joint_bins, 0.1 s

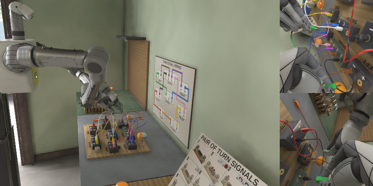R joints 86 45 -127 122 -14 -55 70, 568 -66 172, 64 -20 -74, 29 96 0, 1, tips 16 38 134, 17 60 135, 7 49 67, -12 46 60. L joints 50 47 -80 106 14 -30 1, 650 65 130, 67 1 -75, -2 100 0, 0, tips 17 -39 134, 17 -62 135, 7 -49 67, -12 -47 60. Torso joints 883. Base. Camera 347 -1417 680, 28 92 -27, 96 -28 3

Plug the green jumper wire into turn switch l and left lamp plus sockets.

123 123 127 121 124 127 131 0 128 128 128 129 127 127 128 128 128 128 128 128 125 126 128 125 126 130 127 1 128 128 129 128 128 128 128 128 128 128 128 128 128 128 128 128
